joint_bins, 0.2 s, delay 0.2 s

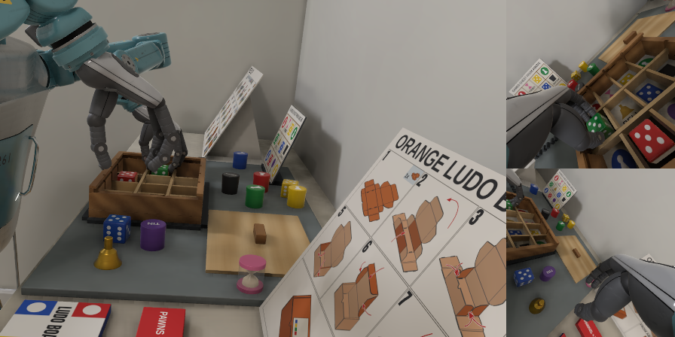R joints 102 83 -48 128 96 -86 27, 457 -319 184, 0 0 -100, 94 34 0, 44, tips 15 18 124, 21 76 126, 5 77 126. L joints 125 33 -97 138 65 -91 106, 458 90 64, 0 0 -100, -100 0 0, 31, tips 15 -24 124, 21 -70 125, 4 -70 125. Torso joints 129. Base. Camera 557 -915 347, 10 96 -26, 99 -8 10

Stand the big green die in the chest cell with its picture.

128 128 128 128 128 128 128 117 128 128 128 128 128 128 128 128 128 128 128 128 128 128 128 128 94 128 129 128 128 126 128 128 126 128 128 128 128 128
